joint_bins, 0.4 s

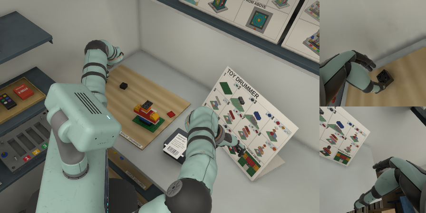R joints 135 28 -101 92 -107 78 -111, 461 86 326, 0 0 -100, 100 0 0, 81, tips 13 -10 103, 18 89 104, 3 90 105. L joints 7 107 -82 63 -80 59 -80, 12 806 57, 1 0 -100, 92 -40 0, 42, tips 13 -12 105, 18 -67 105, 3 -67 105. Torso joints 299. Base. Camera 194 -455 1140, 7 68 -73, 100 -9 1

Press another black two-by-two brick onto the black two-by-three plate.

128 128 128 128 128 128 128 255 128 128 128 128 128 128 128 128 128 128 123 128 124 126 127 130 134 128 128 128 128 128 128 128 128 128 128 128 128 128
